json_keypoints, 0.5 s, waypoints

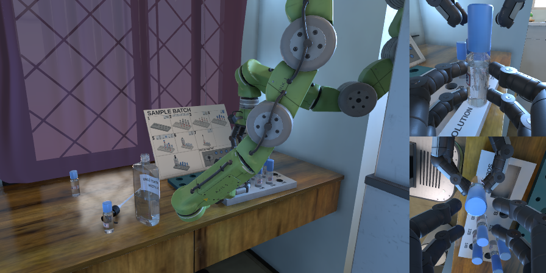R 355 97 925, 0 -1 -100, 97 25 0, 34, tips 18 -26 147, 18 25 146, -18 24 146, -18 -25 147. L 346 123 849, 35 -94 0, -94 -35 0, 20, tips 18 18 145, 18 -18 146, -18 -18 146, -18 18 146. Base. Camera -347 646 1206, 85 -47 -25, -48 -88 1
{"right": {"points": [354.9, 98.3, 1045.3, 328.2, 90.5, 925.4, 380.9, 104.2, 925.2], "thumb": [18.2, -25.5, 146.8], "index": [18.4, 24.9, 146.5], "middle": [-18.4, 24.4, 146.5], "ring": [-18.4, -24.9, 146.8]}, "left": {"points": [304.2, 235.1, 849.0, 327.8, 115.8, 849.1, 365.2, 129.8, 849.1], "thumb": [18.4, 18.0, 145.3], "index": [18.4, -17.9, 146.1], "middle": [-18.4, -18.2, 145.8], "ring": [-18.4, 17.7, 146.0]}, "base": [0.0, 0.0, 0.000]}

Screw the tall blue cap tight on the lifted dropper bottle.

{"right": {"points": [368.3, 115.1, 1046.2, 363.8, 88.1, 926.2, 372.7, 142.0, 926.2], "thumb": [18.2, -25.4, 146.7], "index": [18.4, 25.6, 146.5], "middle": [-18.4, 24.1, 146.2], "ring": [-18.4, -25.2, 146.9]}, "left": {"points": [304.0, 235.1, 849.1, 334.5, 118.4, 849.3, 357.9, 127.2, 849.3], "thumb": [18.4, 3.8, 139.4], "index": [18.4, 2.7, 137.5], "middle": [-18.4, 2.5, 136.9], "ring": [-18.4, -2.3, 138.0]}, "base": [0.1, -0.1, 0.000]}
